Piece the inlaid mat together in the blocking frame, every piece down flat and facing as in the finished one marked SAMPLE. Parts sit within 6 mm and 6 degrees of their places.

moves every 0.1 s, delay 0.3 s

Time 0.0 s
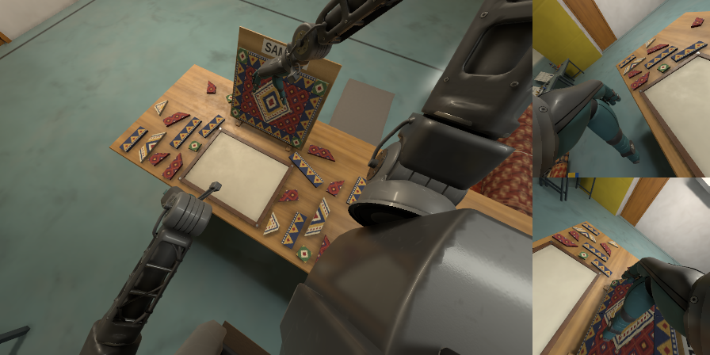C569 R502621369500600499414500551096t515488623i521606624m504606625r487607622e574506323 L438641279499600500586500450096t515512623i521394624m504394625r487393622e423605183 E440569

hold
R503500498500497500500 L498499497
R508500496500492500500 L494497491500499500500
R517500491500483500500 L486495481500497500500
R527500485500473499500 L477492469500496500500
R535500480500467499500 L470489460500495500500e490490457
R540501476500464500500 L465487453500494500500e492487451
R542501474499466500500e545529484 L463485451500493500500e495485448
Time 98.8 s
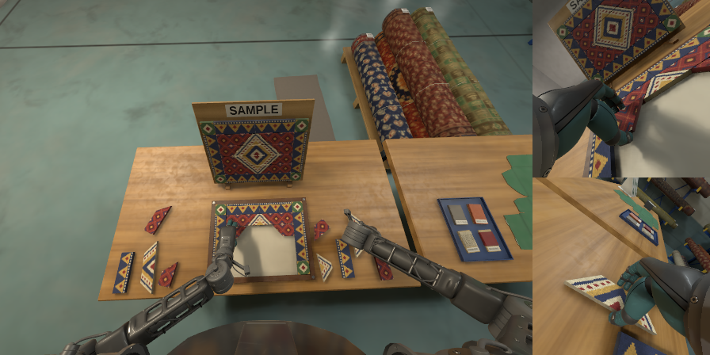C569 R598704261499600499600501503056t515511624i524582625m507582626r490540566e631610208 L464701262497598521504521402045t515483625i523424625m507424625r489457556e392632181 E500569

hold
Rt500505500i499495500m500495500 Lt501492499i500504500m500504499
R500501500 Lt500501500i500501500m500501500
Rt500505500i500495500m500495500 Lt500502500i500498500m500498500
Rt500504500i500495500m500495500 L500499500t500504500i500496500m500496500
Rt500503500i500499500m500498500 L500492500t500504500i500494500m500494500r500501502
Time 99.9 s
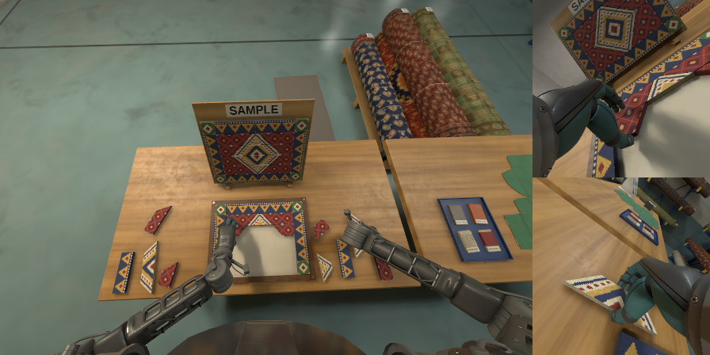C568 R598704261499600499600501503045t515516624i524577626m507577626r490540564e631610208 L463696263497598521506521402056t515489625i524418626m507418626r490459561e391631181 E500569

R494478501500495500500r500500497 L465496487498470499500r500500502e510498479
R485480501500489499500r500501497 L461499485498468499500e512498478
R470485501501480498500 L459500484497468499500e511497480
R455491500501471498500r500501498 L458500484497469499500e510496482
R443496500501465497500e488520506 L458500484498471499500e508495483
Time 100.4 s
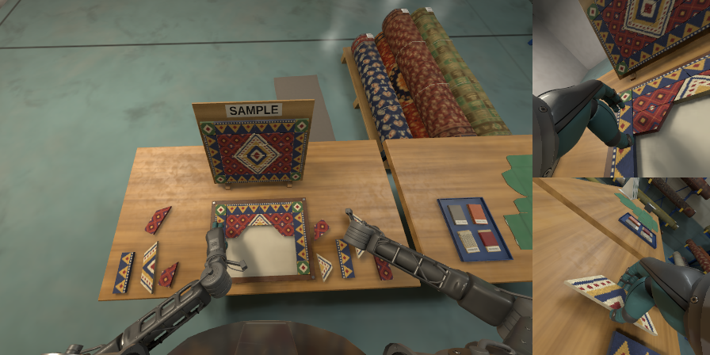C568 R596697261499600499600501508045t515516624i523576625m506576625r490541560e633606208 L450693258492598515543517411056t515489625i524418626m507418626r490459566e395629172 E500569

R437499500502462497500r500501498e484524508 L458500484498472499500e505493483
R435500500503463497500e481526508 L458500484498474498500e504492485
R435500499503466498500e479526508 L458500484499476498500e502490485
R435500500503468498500e477525510 L458500484499478498500e500489486
R435500500503470499500e475525511 L458500484499479498500e500489486
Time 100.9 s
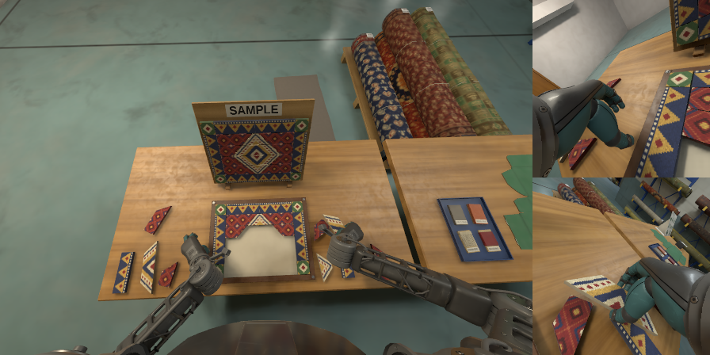C568 R570693262503600503579496561045t515516624i523576625m506576625r490542556e626617211 L429693249490599506583512446056t515489625i524418626m507418626r490460566e398626163 E500569

R436500500503473499500e473524512 L459500485499481498500e500488486
R436500500503475499500e470523514 L459500484499482498500e499487487
R436500500504478499500e467523515 L458500484500484498500e498486487
R436500500504480500500e464522515 L458500484500486497500e498485487
R436500499503483500500e461521514 L458501484500487497500e498485488
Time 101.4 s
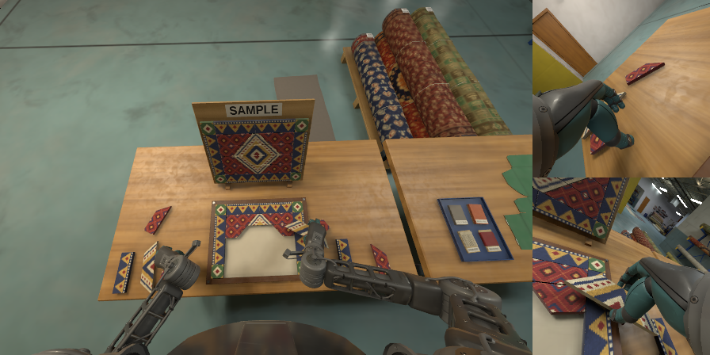C569 R532693262503599511531488594045t515516624i523576625m506576625r490543556e612630218 L405693239494600500598506484056t515489625i524418626m507418626r490460566e397619155 E500569

R438501500503485500500e459519513 L460502484500489498500e498486490
R446503501503489501500e462515511 L465504486500491498500e499489492
R457504500503492501500e469511508 L472507489500494498500e499493495
R472505500502495500500 L481510493500496499500
R483505500501497500500 L489510495
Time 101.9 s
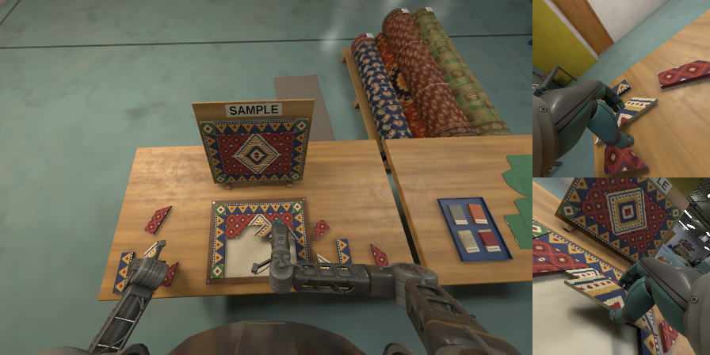C568 R502693262500598518503482598045t515516624i523576625m506576625r490543556e591641225 L385694232498600500600502505056t515489625i524418626m507418626r490460566e396612149 E500569

R493504500 L496507498
Rt500515498r500501500
hold
hold
hold
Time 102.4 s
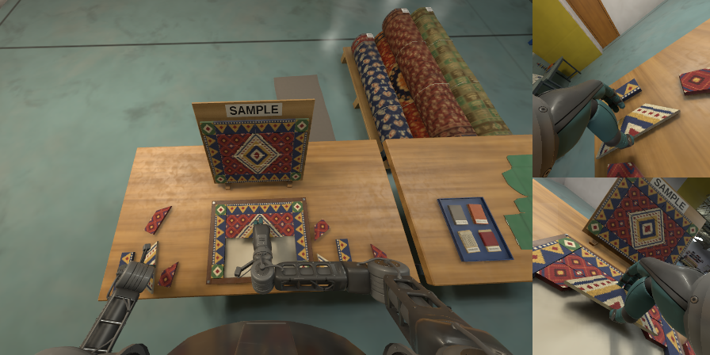C569 R491695262499598521497479598045t515516624i523576625m506576625r490543556e584643226 L378698229500600500600500510056t515489625i524418626m507418626r490460566e397611148 E500569

L500501500
R500501501e500495501 Le500498502
Re499491500 L500501500e500495503
Re498487499 Le501492504
Re498485498 Le502491505
Re497483498 Le503490505
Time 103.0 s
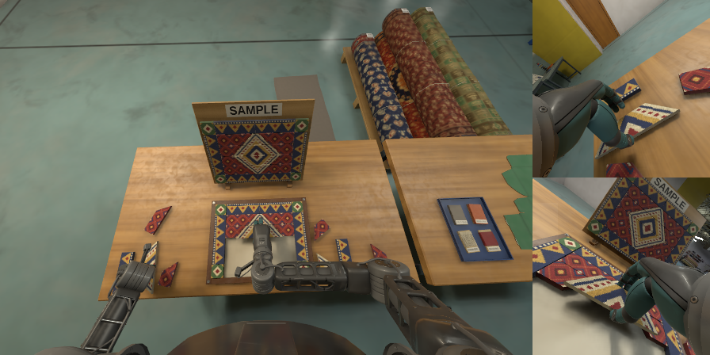C569 R491696262498598520497479598045t515516624i523576625m506576625r490543556e584642226 L378699229500600500600500510056t515489625i524418626m507418626r490460566e397611149 E500569

Re497482498 Le503490505
Re497483498 Le503490505
R501500499e497485498 Le503491505
Re498488499 L500499500e502492504
R500499500 Le501495502
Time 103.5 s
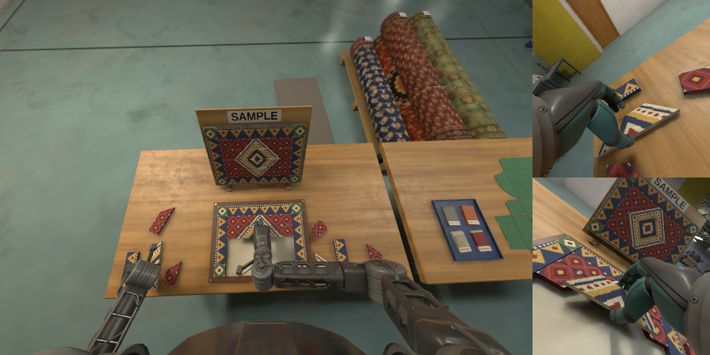C568 R491706262498598521497479598045t515516624i523576625m506576625r490543556e582644225 L378709229500600500600500510056t515489625i524418626m507418626r490460566e398616152 E500569

hold
hold
hold
hold
R501502500499499501500 L500507500
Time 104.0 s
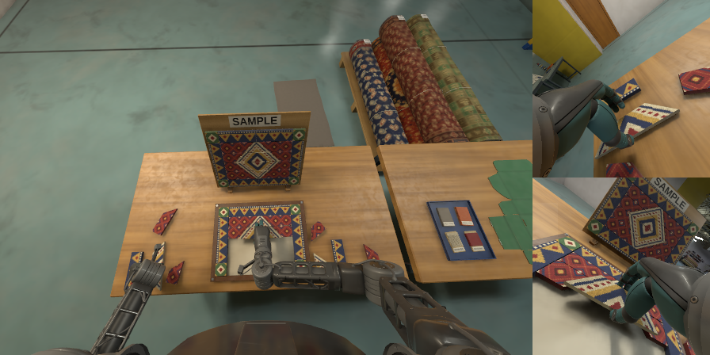C569 R491710262498598520497479598045t515516624i523576625m506576625r490543556e582644225 L378713229500600500600500510056t515489625i524418626m507418626r490460566e399618153 E500569

R501506499 L500513500
R502509500 L500514500
R500510499 L500511500
R499508500 L500507500
R500506501499500500500 L500503500
R500503503 L500501500501499500500
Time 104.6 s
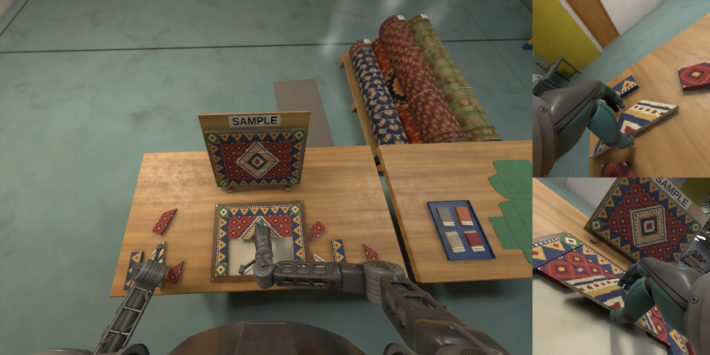C568 R491713262497598520496480598045t515516624i523576625m506576625r490543556e582644224 L378717229500600500600500510056t515489625i524418626m507418626r490460566e400620154 E500569

R500501503
R500500502 L500500500500500500500
hold
hold
R500500500
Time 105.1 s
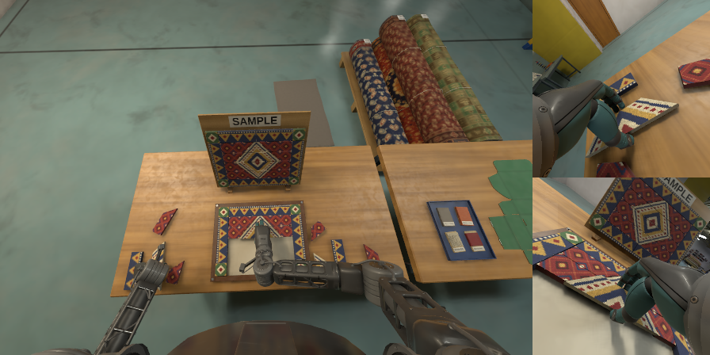C568 R491715263497598519496481598045t515516624i523576625m506576625r490543556e581644225 L378719229500600500599500510056t515489625i524418626m507418626r490460566e400621155 E500569

Rt501512498i500494499m500495499 Lt500495500i500504500m500505500
Rt500504500i500498500m500498500
Rt500499500i500501500m500501500 L500501500t500495500i500505500m500505500
Rt500497500i500503500m500503500 Lt500496500i500505500m500505500
R500499500t500495500i500505500m500505500 Lt500498500i500502500m500502500
R500493500i500505500m500505500r500498504 Lt500492499i500503499m500503499r500500498
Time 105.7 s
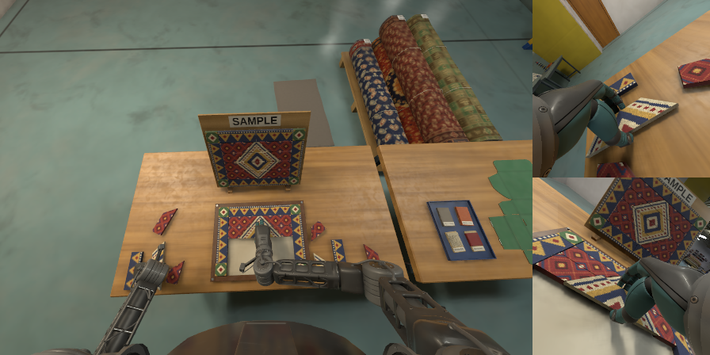C568 R491715263497598519496481598047t515515625i523577626m506577626r490543556e581644225 L378719229500600500599500510048t515485625i524422626m507422626r490460566e400621155 E500569

R501487500t500498500i500503500m500503500r500497506 Lt501486498i499505499m499505498r500500497
R504484501499499500500r500497507 Lt501485498i499506499m499506498r500500497
R508486501499498500500r500499505 L500498500t501485497i499508499m500509498r500500497
R516489502499496500500r500500504e521490506 L500489500r500500497e496493497
R522493502498494500500e528487507 L500479500r500500497e494489494
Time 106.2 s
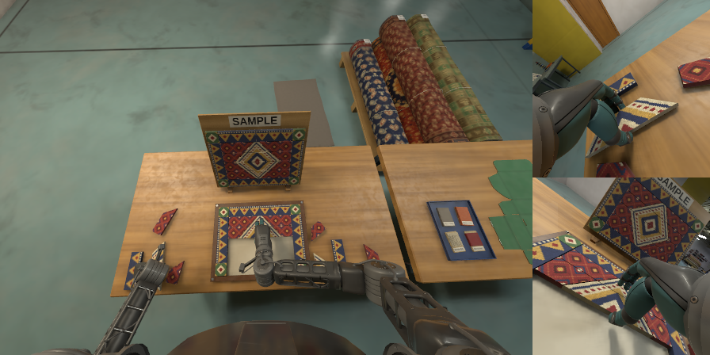C569 R491711263497598518495482598056t514511625i523582626m506582626r490540562e583643225 L378719229500600500599500510045t515483625i523423625m506423625r490459563e400621155 E500569

R528497502498493500500e533484506 L503477501500501500500r500500497e495488493
R531499502497492499500 L507481501500502500500e497491493
R533500502497492499500 L512486502500505500500r500499497e498493495
R533500503498492500500t501501500 L517490504500507500500e498494496
R533500502497491500500 L522495504500510500500e498496498
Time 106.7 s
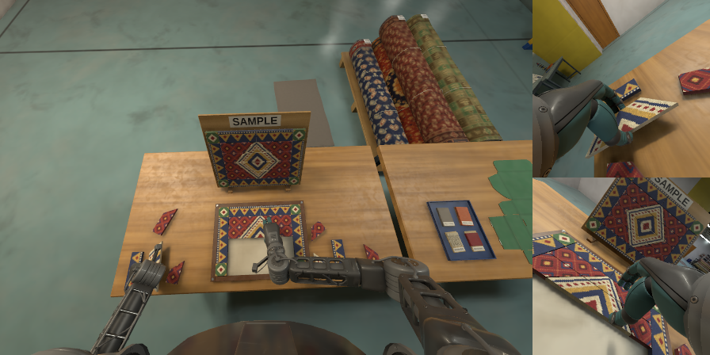C569 R505708264496599514483486598056t514511625i523582626m506582626r490540566e598637228 L380710229500600500600500508045t515483624i523424625m507424625r490459558e398617152 E500569

R533500502497491499500 L525498504500512500500m499508498r500499499e498497499
R532500502497492499500 L526500505500513500500e497498500
R531500502498492499500 L526500505500514500500e496498501
R532500502498492499500 L526500505500515500500e495497502
R533500503497492499500 L525500506500517500500
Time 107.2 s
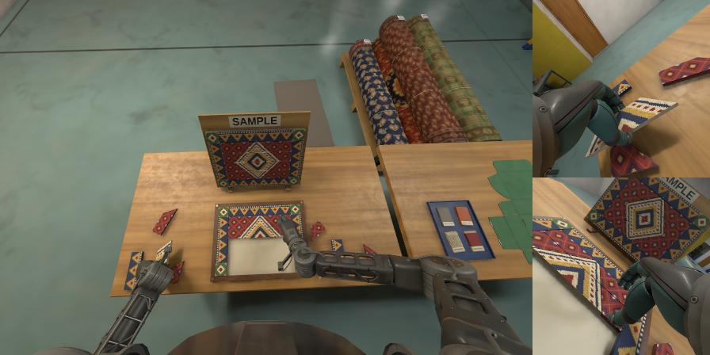C568 R522708265495600509468490594056t515512625i523582626m506582626r490540566e615624228 L392708232500600500599500488045t515483624i523424625m506424625r490458556e397615151 E500569

R533500503497491499500 L525500506500518499500
R532500502498492499500 L526500506500518499500
R532500501498492498500 L526500505500519500500
R532500502497492498500 L525500505501520500500e488496507
R532501503497492499500 L525500505501522500500e485495509
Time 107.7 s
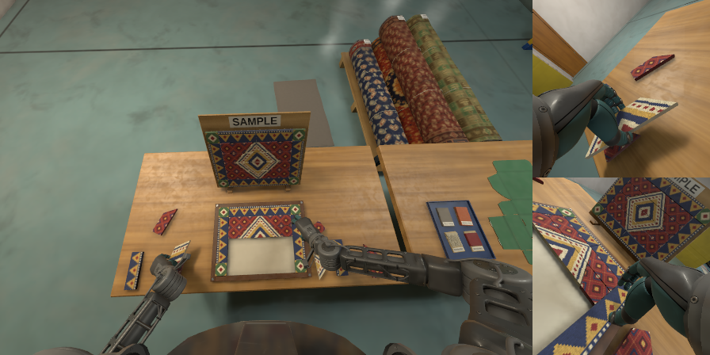C568 R538708266496600505455494589056t515512625i523582626m506582626r490540566e627611226 L404708234500600500592500460045t515483624i523424625m506424625r490458556e394614152 E500569

R531503503498492499500 L525500505500523499500
R527506501498493499500 L526500505500524499500
R522507501499494499500 L525500506500524500500
R514509501499496499500 L525500506500525500500
R509511500499498499500 L526500505500527500500e482496517
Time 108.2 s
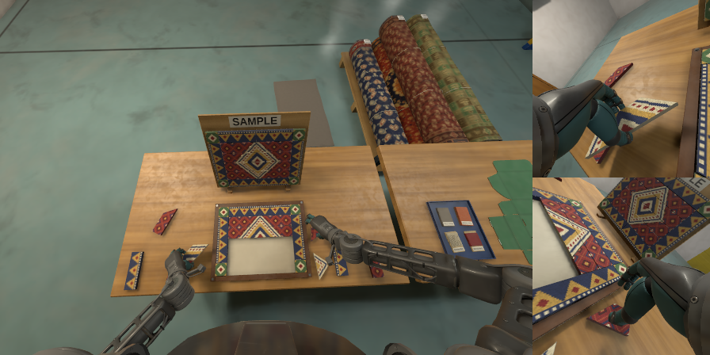C569 R554709267498600500443499582056t515512625i523582626m506582626r490540566e633601224 L418708237500600500568500427045t515483624i523424625m506424625r490458556e387611157 E500569

R503507500 L526499505500528499500e481496520
R501503500 L525499505500529499500t500485498r500499500e482496521
L526500505500530499500e483497523
L526500505500531500500e483498526
L525500506500532500500e484498529
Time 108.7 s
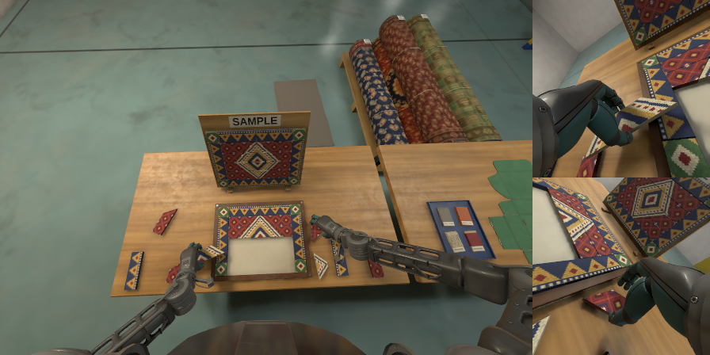C568 R558713267499600499439500580056t515512625i523582626m506582626r490540566e634600223 L432708239500600500525500403045t515483624i523424625m506424625r490457556e379610165 E500569

L525500506500533499500e485498531
L526500506500534499500e486499534
L527500505500535500500
L527499505499536500500
L526500505499537499500
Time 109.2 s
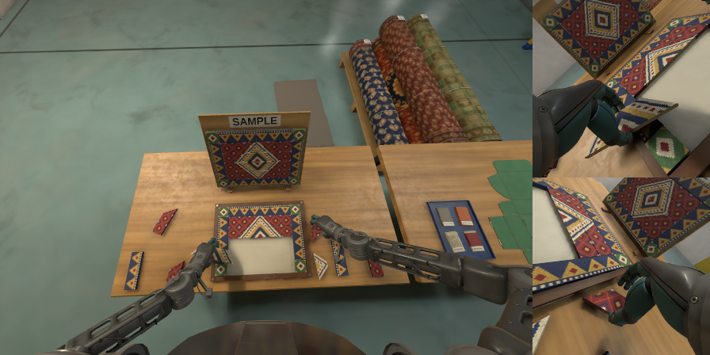C569 R558713267499600499440500580056t515512625i523582626m506582626r490540566e633600224 L445708242500600500467500406045t515484624i523424625m506424625r490457556e371610181 E500569

L524500506499536499500
L523500505500535500500e499504541
L522499505500535500500e504506536
L523499504499535499500e507508536
L523499505499536499500e510507543
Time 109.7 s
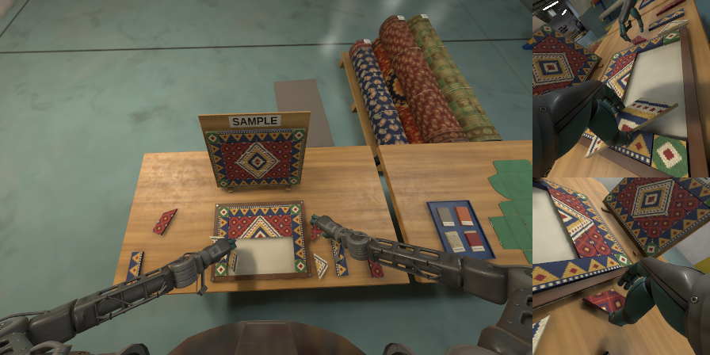C568 R558713267499600499440500580056t515512625i523582626m506582626r490540566e633600223 L458708245499600501416499446045t515484624i523424625m506424625r490457556e368611203 E500569

L524500505499539500500e515508550
L526499505499542500500e521510552
L527499505499544500500
L527499505499546500500
R500500500 L527499505499548500500
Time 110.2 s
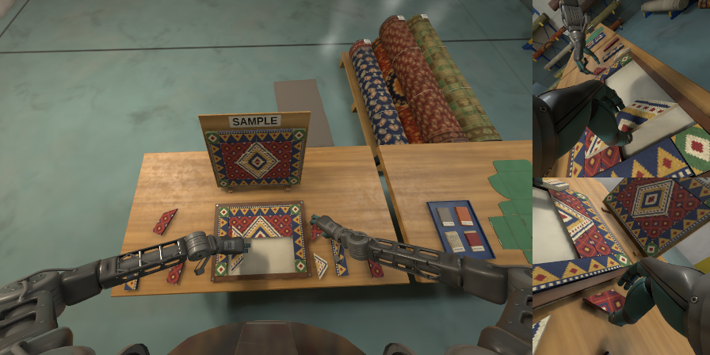C568 R558713267499600499440500580056t515512625i523582626m506582626r490540566e633600223 L471708247499600501402499519045t515484624i523424625m506424625r490457556e374615225 E500569

L528500505499549500500
L528501504499550500500
L526502504499548500500
L522504504500542501500
L517506503500533501500
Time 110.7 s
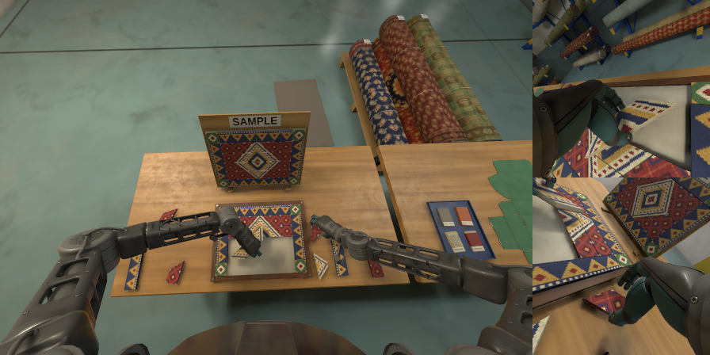C568 R558713267499600499440500580056t515512625i523582626m506582626r490540566e633600224 L484709250500600501444499583045t515484624i523424625m506424625r490457556e397623248 E500569

L511507501500522500500
L506507501500513500500
L502505500
L501502500
hold
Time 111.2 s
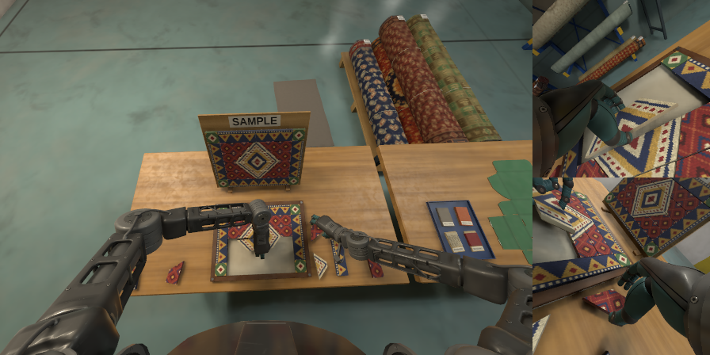C568 R558713267499600499440500580056t515512625i523582626m506582626r490540566e633600224 L491712251500600500494500600045t515484624i523424625m506424625r490457556e417625258 E500569

hold
R500507500 L500503498510501501500
R500513500 L500505496519501502500e494495503
R499514499 L500507495516500501500
R499510500 L500508498508500500500
R501506501 L500507500
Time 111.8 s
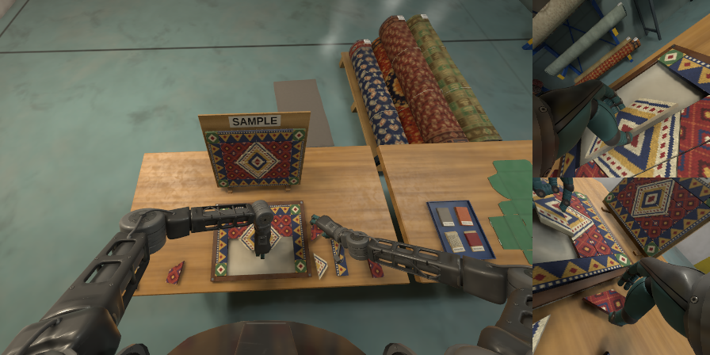C568 R559715267499600499440500580056t515512625i523582626m506582626r490540566e632602224 L492713251498599510496490599045t515484624i523424625m506424625r490457556e417625258 E500569

R501503501 L501504501501500500500
R500501500 L500502502
L500501503
hold
hold
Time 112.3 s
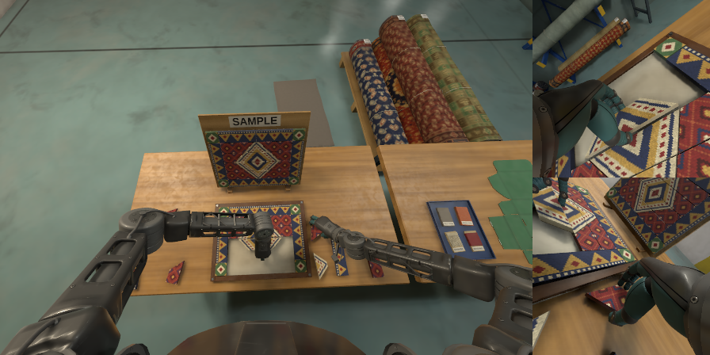C568 R559719267499600499440500580056t515512625i523582626m506582626r490540566e631604224 L492716251498598521496478598045t515484624i523424625m506424625r490457556e417625258 E500569

L500500500
hold
Rt500505500i500495500m500495500 Lt500489498i500506499m500506499
R500501500 Lt500496500i500502500m500502500
Ri500495500m500495500 Lt500501500i500499500m500499500
Rt500504500i500495500m500495500 Lt500503500i500497500m500497500
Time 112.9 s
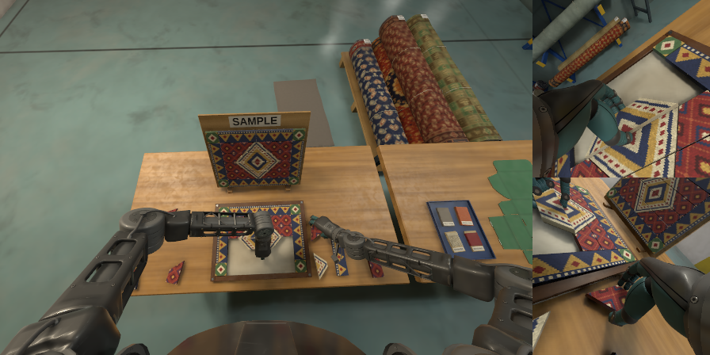C568 R558719267499600499440500580051t515514625i523580626m506580626r490540566e631604224 L492717252498598521496479598045t514484624i523424625m506424625r490457556e417625258 E500569

Ri500498499m500498499 L500499500t500504500i500495500m500495500
Rt500509499i500497500m500497499r500500498 L500493500
R500501500t501515497i500495499m500495498r500500497 L500486501500499500500r500501502
Ri499494499m500494498r500500497 L498483500500494500500r500501505
R500498500t501515498i499491499m500492499r500500497 L495485498500487500500r500501505
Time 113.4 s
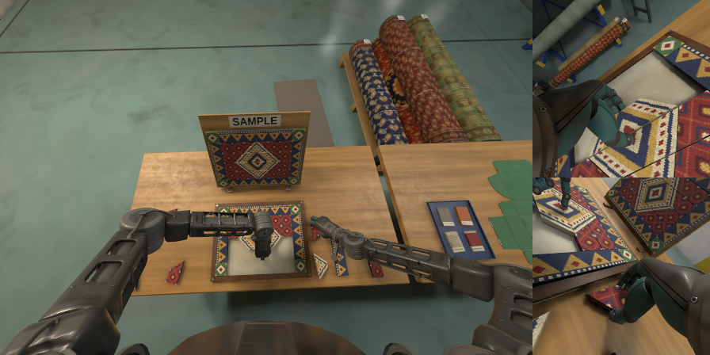C569 R558719267499600499440500580046t515516625i524577625m506577625r490540565e631605224 L492716252498598521496479598054t514488624i523419625m506419625r490457556e416625258 E500569

R499489500m500492499r500500497 L489489496499476500500t501500500r500501505
R499480500r500500497e507485503 L485492495499465500500r500501505
R499477501500501500500r500501497 L481496495499457499500r500502504
R496480499500502500500 L479499494499453499500
R491486496501504501500i500493499r500501498 L478500493499453499500
